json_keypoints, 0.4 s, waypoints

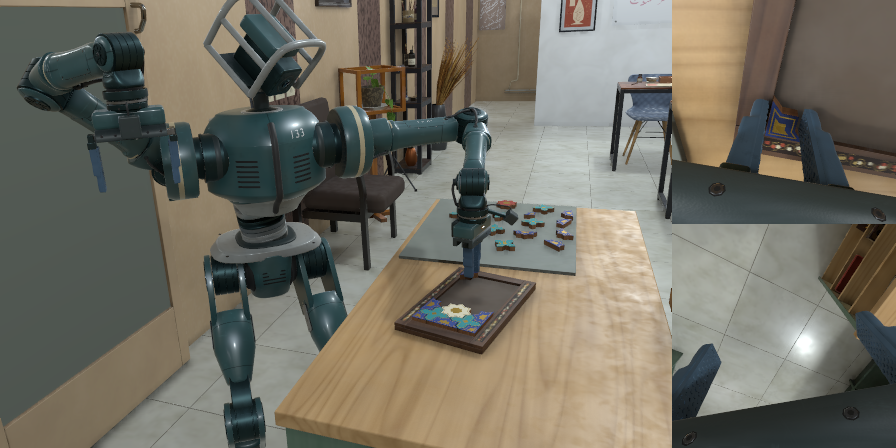R 412 -290 1153, 0 0 -100, 0 100 0, 110. L 346 398 836, 1 1 -100, 60 -80 0, 27. Base. Camera 1427 -256 1384, -90 28 -32, 31 95 -5
{"right": {"points": [412.4, -290.4, 1273.5, 412.5, -355.4, 1153.4, 412.5, -225.4, 1153.5]}, "left": {"points": [344.8, 396.9, 955.6, 360.2, 379.6, 835.6, 332.2, 416.7, 835.7]}, "base": [0.0, 0.0, 0.000]}

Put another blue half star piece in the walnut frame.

{"right": {"points": [412.5, -290.7, 1273.7, 412.6, -355.6, 1153.7, 412.6, -225.6, 1153.8]}, "left": {"points": [321.7, 437.4, 986.1, 339.5, 418.2, 866.1, 306.8, 459.2, 866.1]}, "base": [0.2, -0.1, 0.000]}
